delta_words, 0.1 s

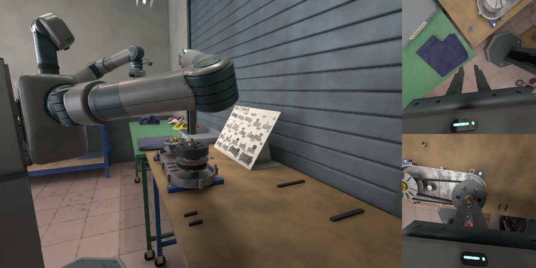R -37 155 771, 0 100 -1, 35 -1 -94, 18. L -371 47 1249, 0 100 0, -17 0 -99, 31. Base. Camera 1188, 0 21 98, 100 1 0

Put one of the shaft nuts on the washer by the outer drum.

R down 10 tipaway 0 close 18 L right 0
